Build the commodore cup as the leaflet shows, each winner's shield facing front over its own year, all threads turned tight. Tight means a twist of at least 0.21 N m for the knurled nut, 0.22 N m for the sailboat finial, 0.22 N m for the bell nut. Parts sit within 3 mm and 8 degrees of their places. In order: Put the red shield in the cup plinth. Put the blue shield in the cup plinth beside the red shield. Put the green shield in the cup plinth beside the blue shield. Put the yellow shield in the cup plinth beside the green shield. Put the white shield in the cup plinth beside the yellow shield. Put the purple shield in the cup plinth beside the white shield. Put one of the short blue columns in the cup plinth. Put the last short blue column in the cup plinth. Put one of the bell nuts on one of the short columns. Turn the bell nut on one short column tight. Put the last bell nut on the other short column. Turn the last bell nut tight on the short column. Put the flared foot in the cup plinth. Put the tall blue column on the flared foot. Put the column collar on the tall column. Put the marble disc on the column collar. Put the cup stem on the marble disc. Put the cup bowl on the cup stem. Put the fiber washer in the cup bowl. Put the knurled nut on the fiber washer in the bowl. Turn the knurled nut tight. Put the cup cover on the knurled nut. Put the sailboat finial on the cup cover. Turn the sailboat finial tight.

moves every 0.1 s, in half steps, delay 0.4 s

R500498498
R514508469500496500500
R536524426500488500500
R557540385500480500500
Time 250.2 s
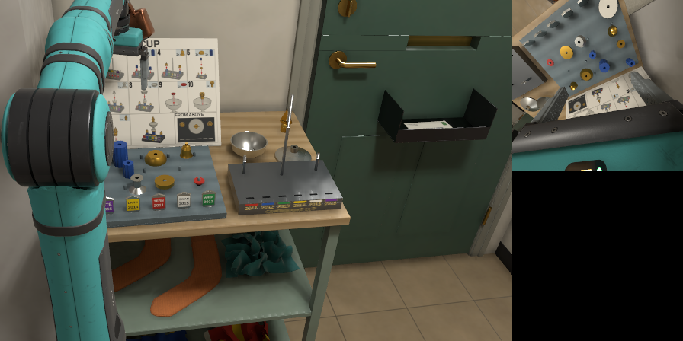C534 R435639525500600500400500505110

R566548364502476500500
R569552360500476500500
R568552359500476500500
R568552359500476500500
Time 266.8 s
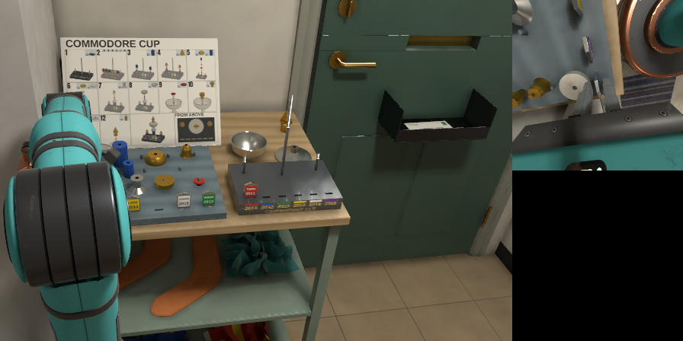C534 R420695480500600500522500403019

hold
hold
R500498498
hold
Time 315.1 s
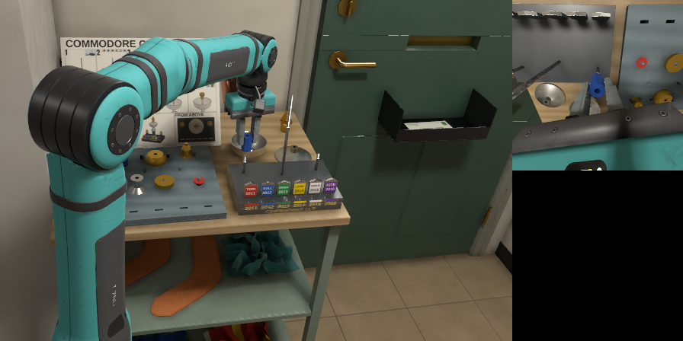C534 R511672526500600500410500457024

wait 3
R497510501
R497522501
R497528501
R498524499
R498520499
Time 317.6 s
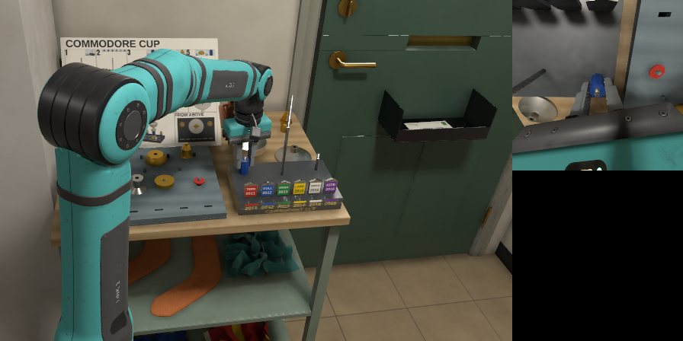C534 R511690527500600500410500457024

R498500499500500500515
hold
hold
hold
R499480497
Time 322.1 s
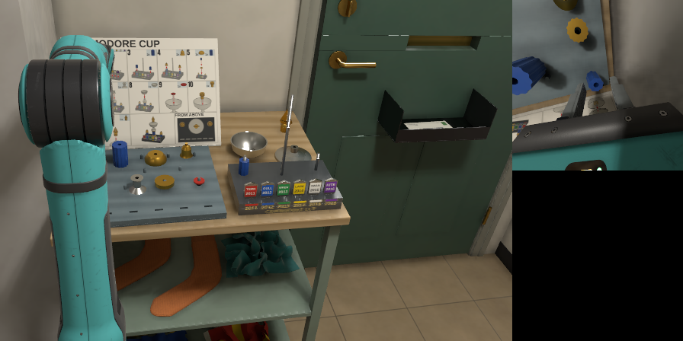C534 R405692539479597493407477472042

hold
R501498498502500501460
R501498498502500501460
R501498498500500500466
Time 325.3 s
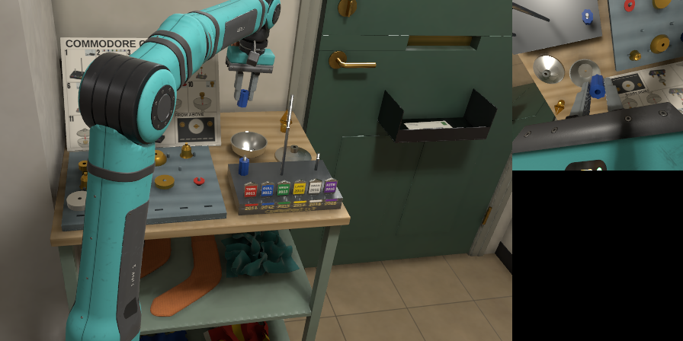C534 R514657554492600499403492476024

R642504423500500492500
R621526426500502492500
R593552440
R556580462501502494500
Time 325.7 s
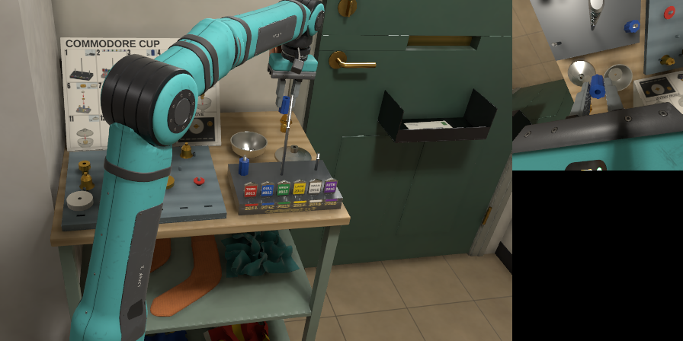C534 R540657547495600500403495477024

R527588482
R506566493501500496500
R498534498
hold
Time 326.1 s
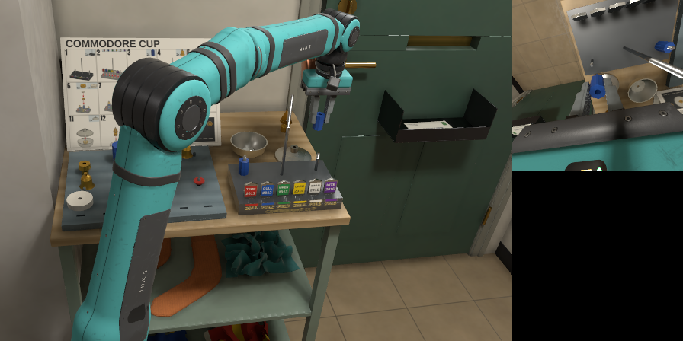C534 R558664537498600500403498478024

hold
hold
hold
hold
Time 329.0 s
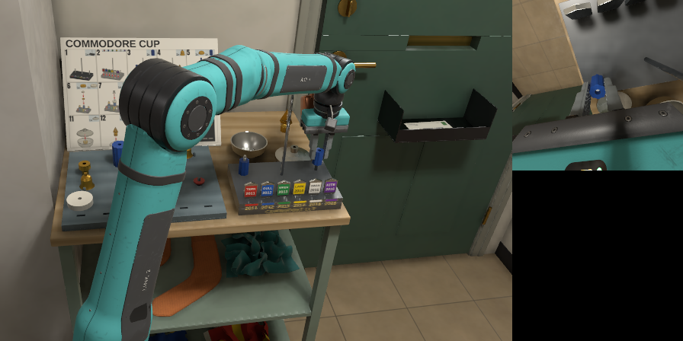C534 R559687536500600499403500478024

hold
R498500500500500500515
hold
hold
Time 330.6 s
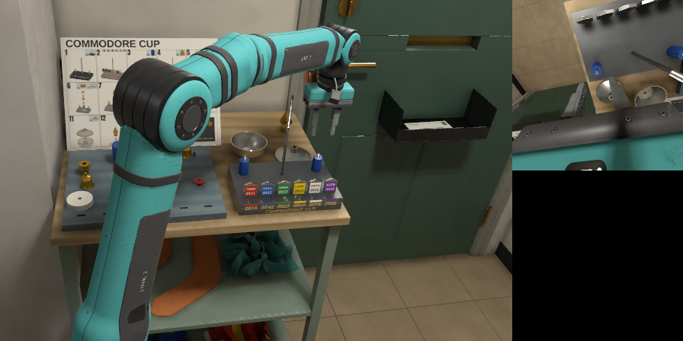C534 R557662536500600500403500477042

R338494490
R337496476
R335498465
R340498454500498502500
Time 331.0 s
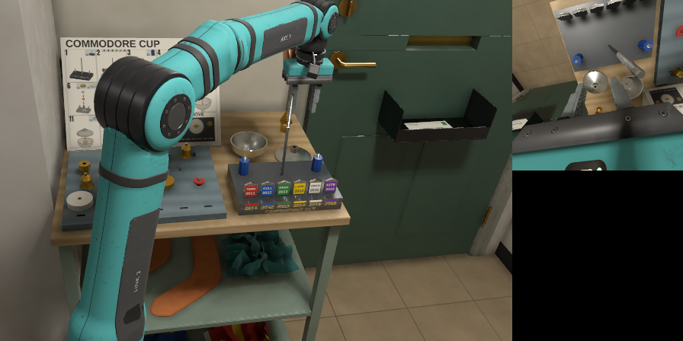C534 R538654540500600499403500476042

R346498441
R351502430501498502503
R354510424502498500500
R355522430
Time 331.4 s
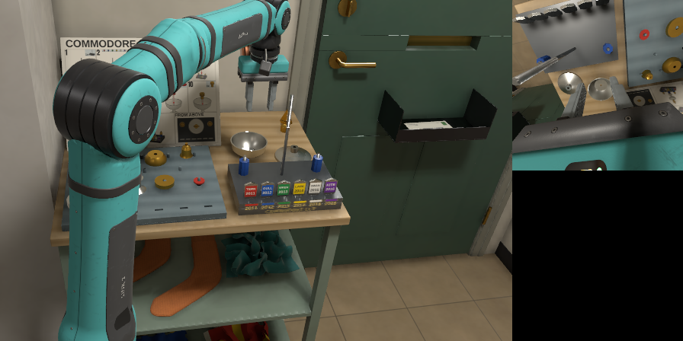C534 R511654535501600499403500476042

R354538441
R351552454499498502500
R348560464
R349562468
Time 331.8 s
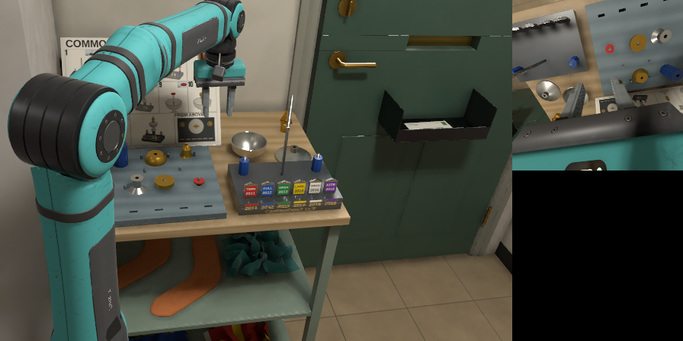C534 R487655524501600500403501475045

R349564469
R349564467
R347564467501498502500
R347564467
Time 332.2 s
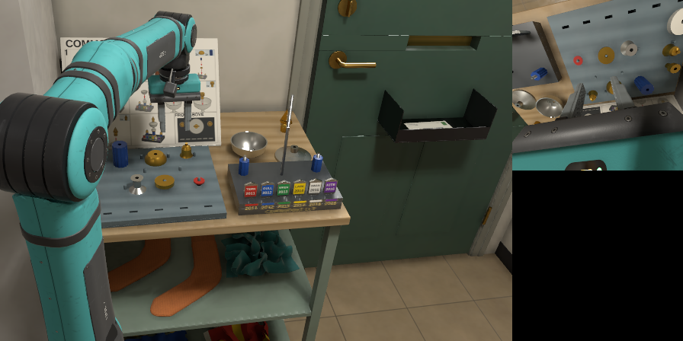C534 R462665517501600500404501474045

R349564469
R364564472
R392562478
R428552484
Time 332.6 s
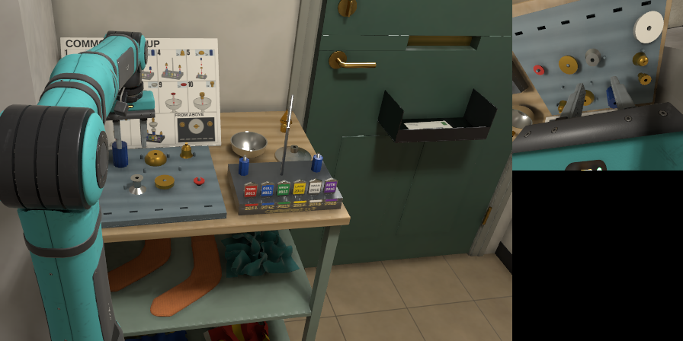C534 R437675512501600500404501473045

R463532492
hold
hold
hold
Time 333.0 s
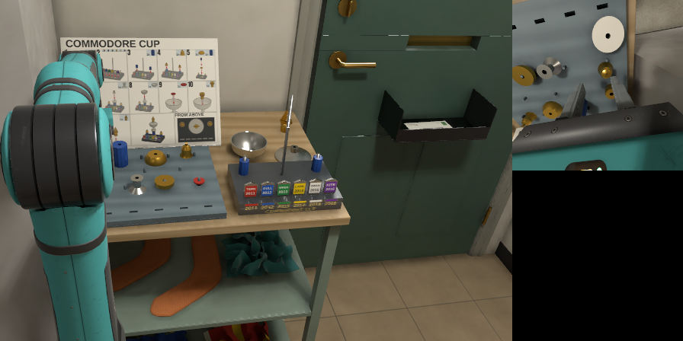C534 R418686509501600500404501473045

hold
hold
hold
R502498499
hold
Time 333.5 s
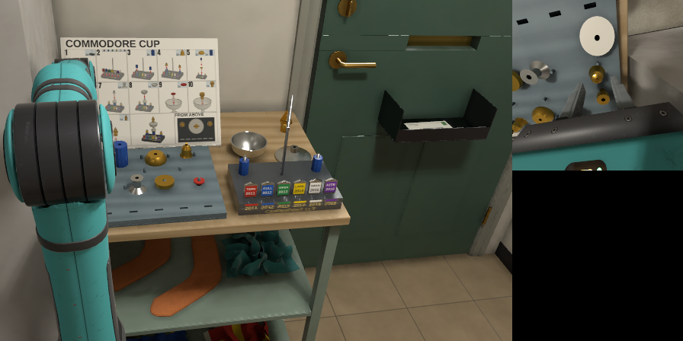C534 R416687508500600500404500473045

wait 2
R501516496
R501536496500498500500
R501550496
R501552496
R501538496
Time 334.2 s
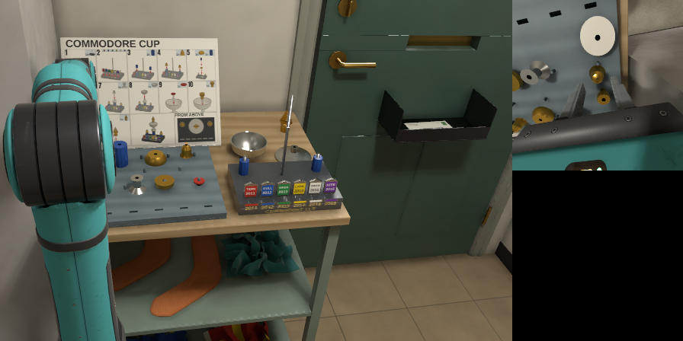C534 R416688508500600500404500473045

R501522498
hold
R502502499
hold
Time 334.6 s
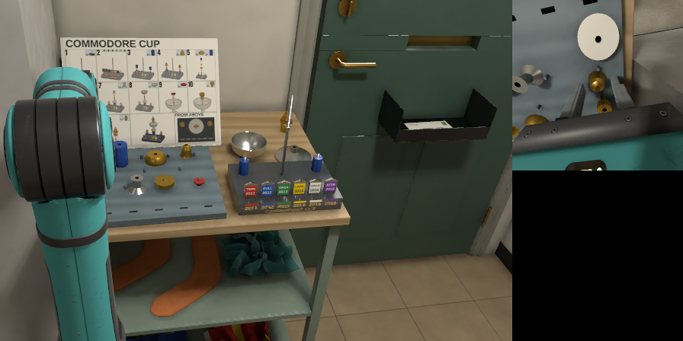C534 R416695508500600500404500472045

R501498498500500500460
R501498498500500500460
R501498498500500500463
hold
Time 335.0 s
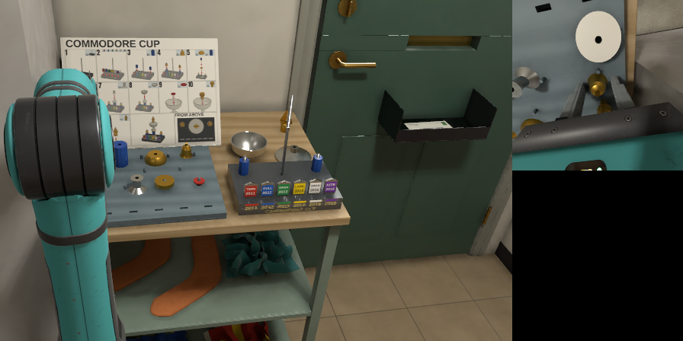C534 R417698508500600500404500472045

hold
hold
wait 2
R502474499
R512450501500496500500
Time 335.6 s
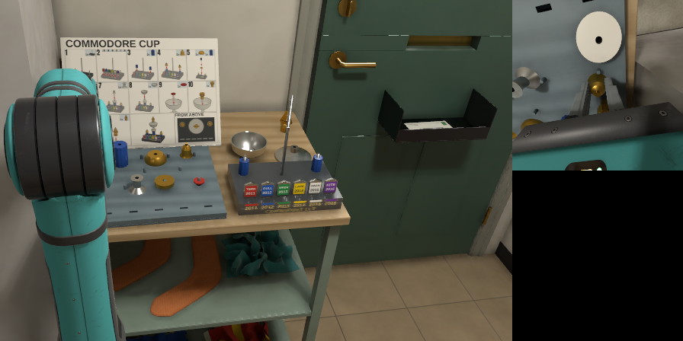C534 R417698508500600500404500472025

R550430508502480501500
R592424515500462500500
R625426522500448500500
R643430524501440498500
R650432526501438498500
R651434528501438498500
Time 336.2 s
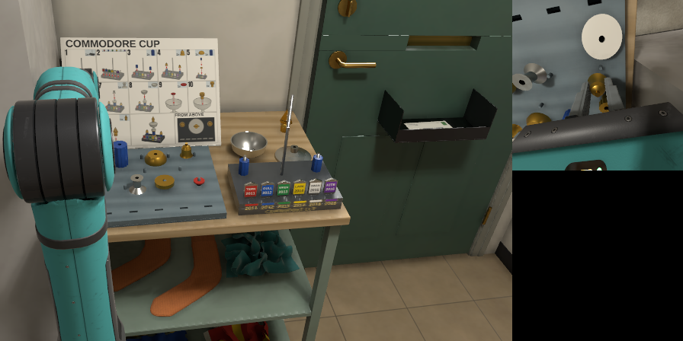C534 R421690509500600500406500467025

R653440528500438497500
R654448528500436497500
R656462527500436497500
R659472527500436497500
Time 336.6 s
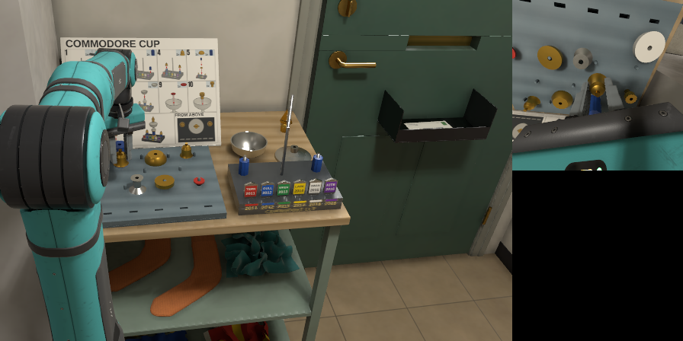C534 R443679513499600500422499437025

R662484528501438497500
R664492531501438497500
R664498529499438498500
R658502529499440498500
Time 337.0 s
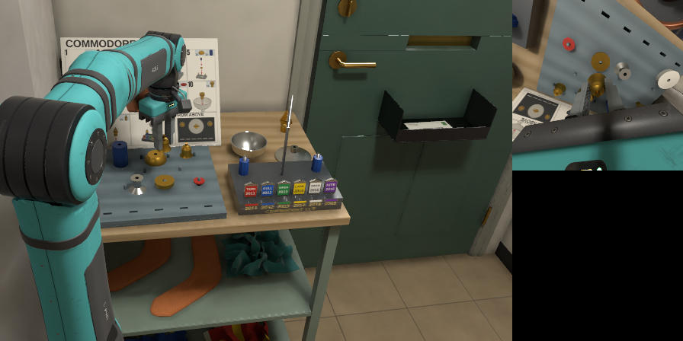C534 R468671518499600500449500414025

R632510523500448498500
R599518517500462498500
R557516509500478496500
R526510504
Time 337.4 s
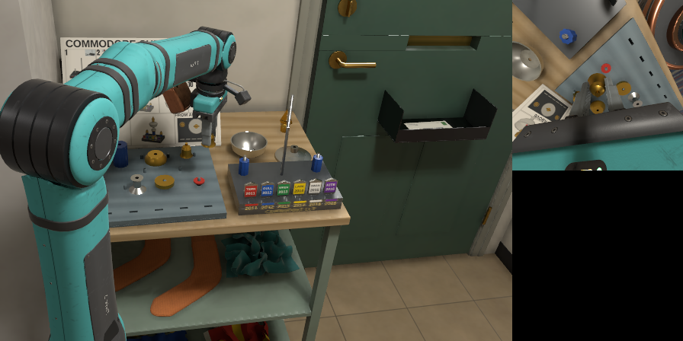C534 R495670523499600500482500402025

R506502500500496498500
hold
hold
hold
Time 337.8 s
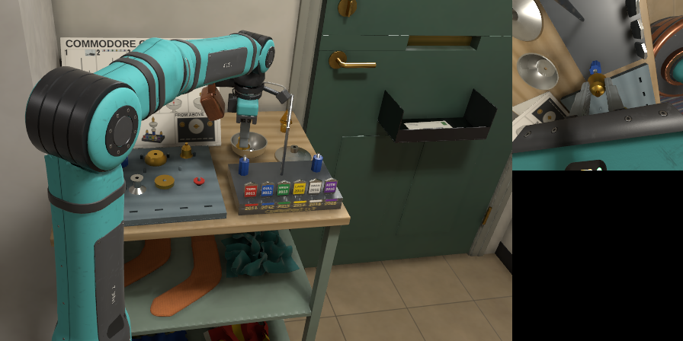C534 R511673526500600500503500400025

hold
hold
R496496498
hold
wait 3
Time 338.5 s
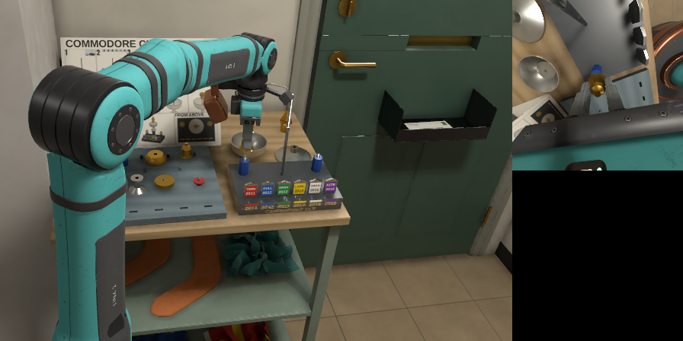C534 R511673526500600500504500400025

R498516502
R500532502
R500540502
R500534500
R498526500
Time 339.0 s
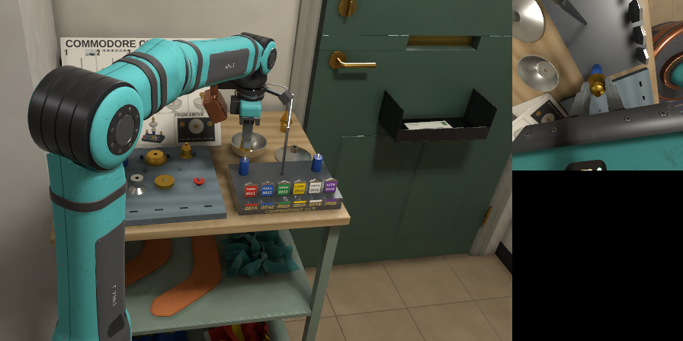C534 R511673526500600500504500400025

R498522498
hold
R498506498
hold
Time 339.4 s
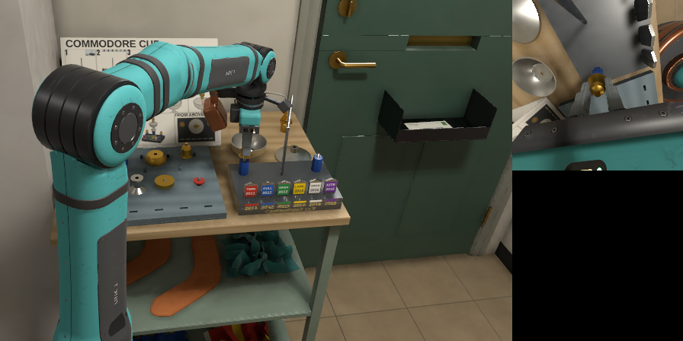C534 R511680526500600500504500400025

hold
R498502500500540498504
R498502498500580500500
R498502498502614500500
R498502498502624500500
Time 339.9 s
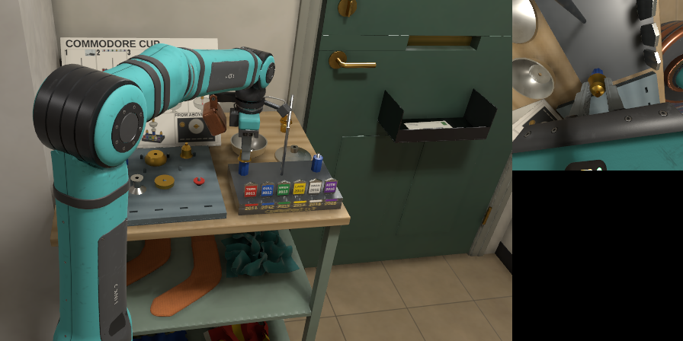C534 R511682526500600500504500400025

R497502499502626499500
R497502499500626500500
R497502500501626502500
R497502497501628501500
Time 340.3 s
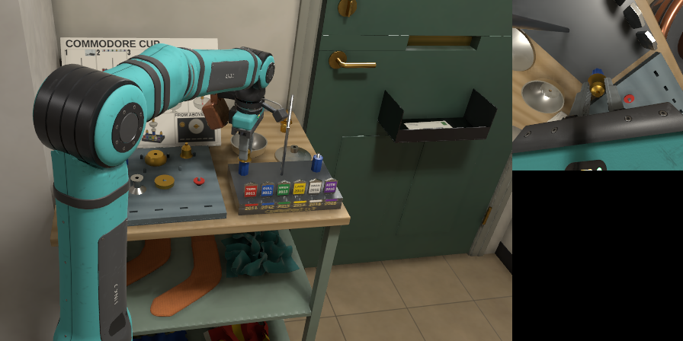C534 R511682526500600500454500411025

R497502498502628501500
R496502499500628500500
R496502499500628500500
R496502500500628500500
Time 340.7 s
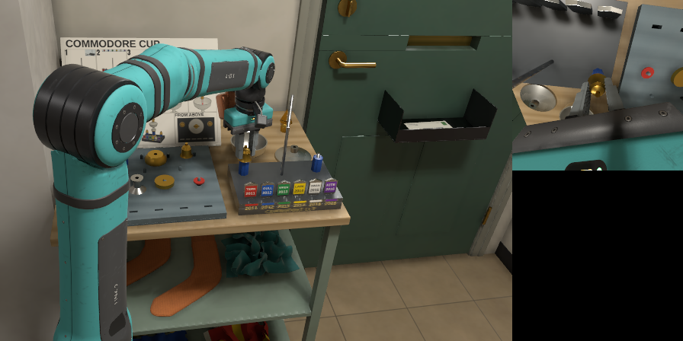C534 R511682526500600500407500464025

R496502499500626500500
R497502499500620500500
R497502499500586500500
R497502500500542500510
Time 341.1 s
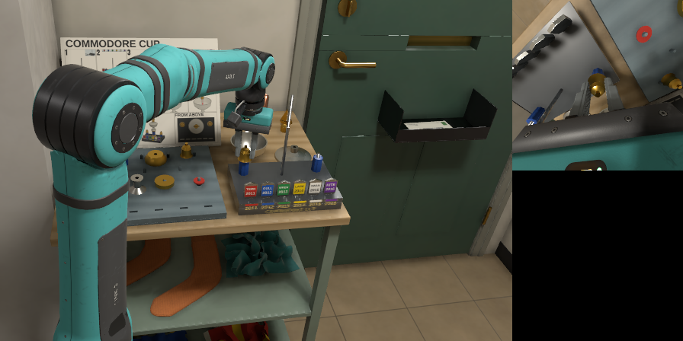C534 R511682526500600500406500535025

R497500500500472500509
R497498500500414500500
R498494499500376500500
R500494497500360500500
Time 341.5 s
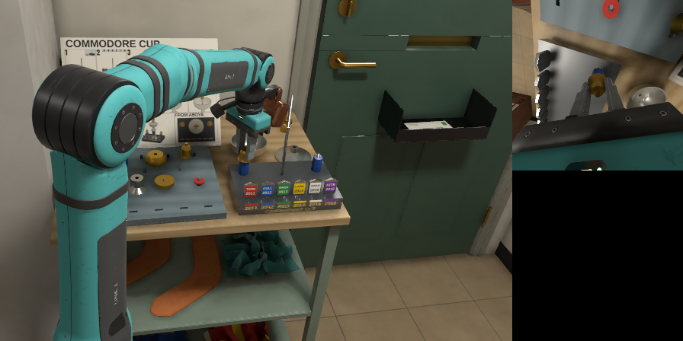C534 R511682526500600500437500578026

R501496497500356500500
R499496498500356500500
R500496498502356500500
R498498498502364500500
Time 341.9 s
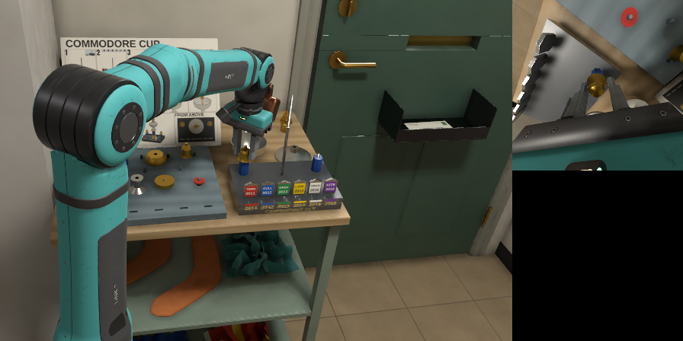C534 R511682527500600500405500531034

R499498497500402500500
R498498499500454500493
R498498499500526500500
R498498499500586500493
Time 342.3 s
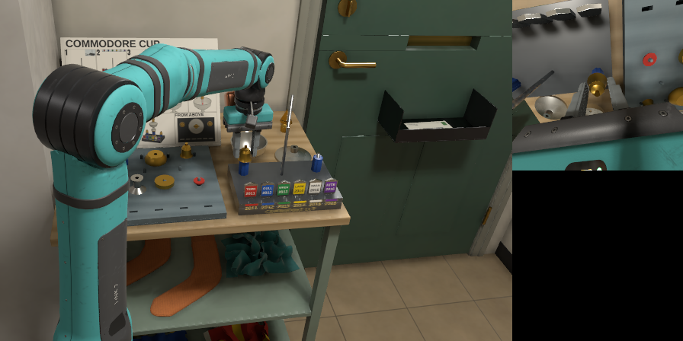C534 R511682526500600500412500452034

R498498499500626500493
R498498499500642500500
R499498497500644500500
R498498498500644500493
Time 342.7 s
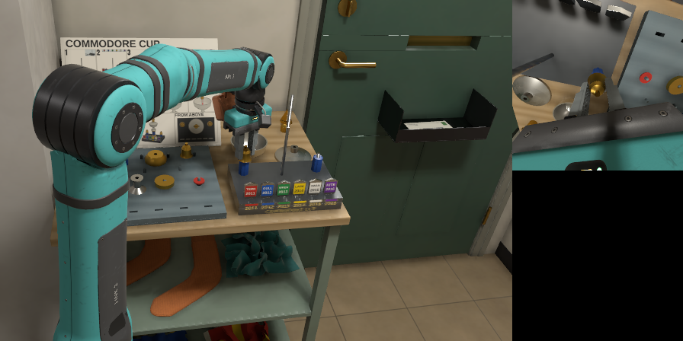C534 R511682527500600500414500449025

R498498498500644500504
R498498499500636500500
R496498497500598500500
R496498498500546500510
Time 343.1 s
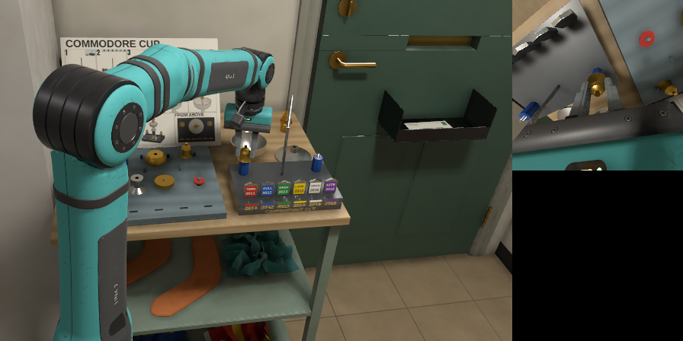C534 R511682527500600500404500527025

R496498499500474500509
R498496499500414500500
R498496499500376500500
R499496498500360500500
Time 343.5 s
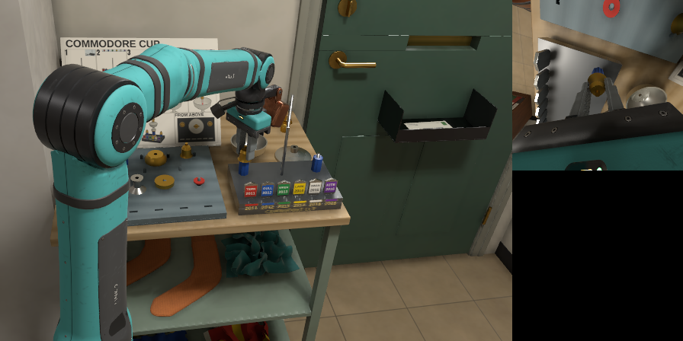C534 R511682526500600500437500578035

R499498498500356500500
R499498498500356500500
R500498498500356500500
R500498498500364500500
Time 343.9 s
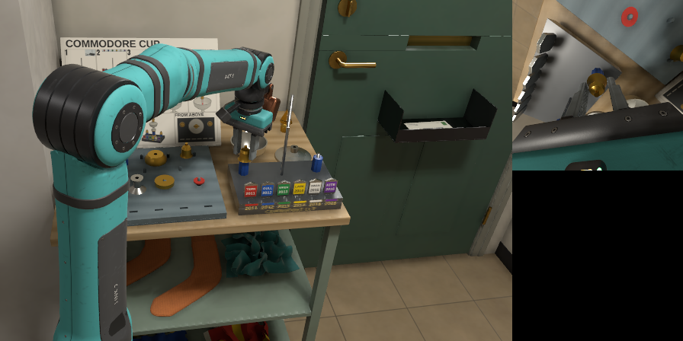C534 R511682527500600500405500532034

R499496497500402500500
R498498499500454500493
R498498499500526500500
R498498499502586501493
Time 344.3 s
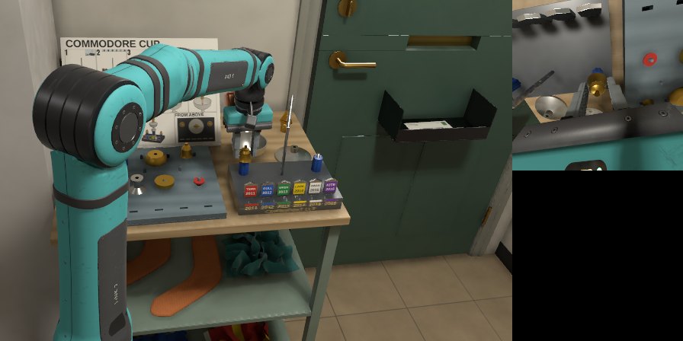C534 R511682527500600500412500452034

R498498499502624501500
R499498497500640500500
R499498497500644500500
R498498498500646500493
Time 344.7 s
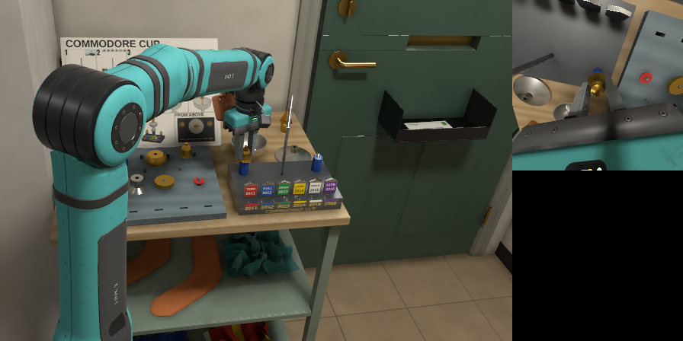C534 R511682527500600500414500449025

R498498498500644500504
R497498497500636500500
R496498497500598500500
R496498498500554500500
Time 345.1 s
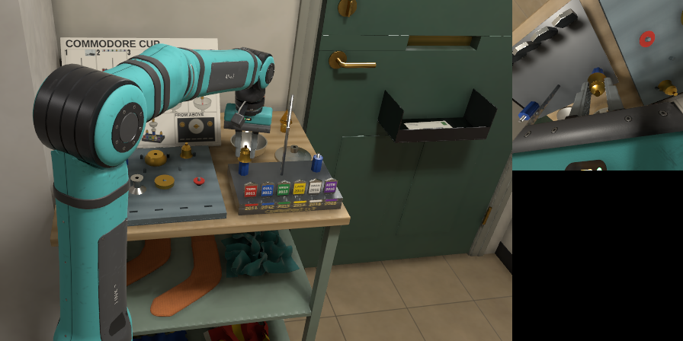C534 R511682527500600500404500527025

hold
hold
hold
hold
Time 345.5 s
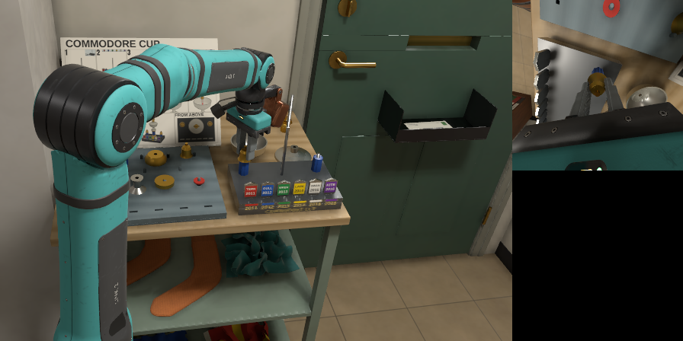C534 R511682527500600500438500578025

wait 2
R497498498500454500510
R497498498500410500509
R497496497500372500500
R499496499500362500500
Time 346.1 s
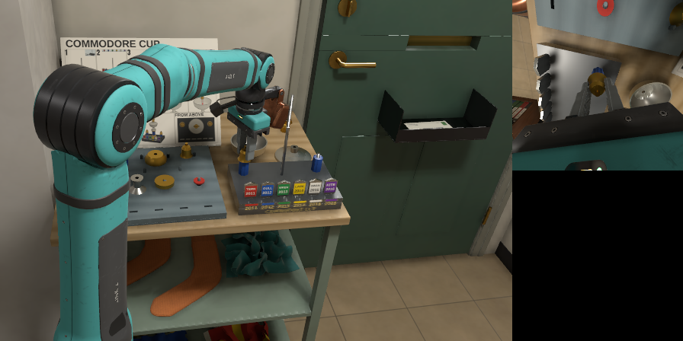C534 R511682527500600500440500580025

R499496498500358500500
R499498498500358500500
R500498498500358500500
R498498498500358500500
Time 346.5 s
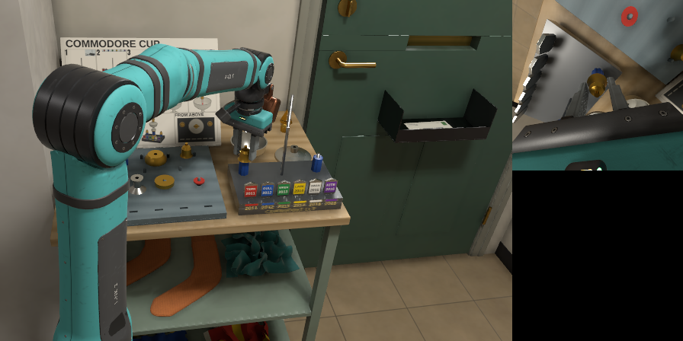C534 R511682526500600500405500532034

R498498499500358500500
R498498499500358500500
R498498499500358500500
R499496498500366500500
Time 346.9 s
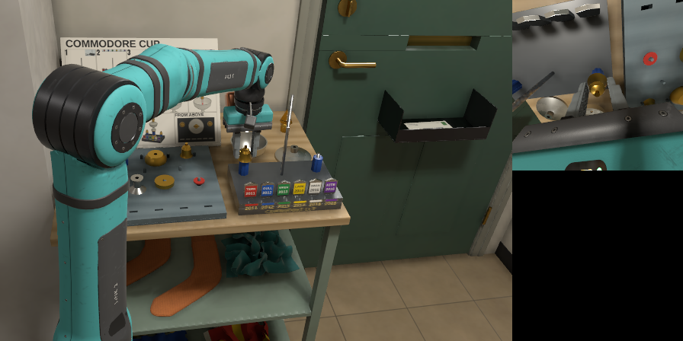C534 R511682526500600500412501453034

R499496498500404500500
R499496498500456500493
R498498498500526500500
R498498498500584500493
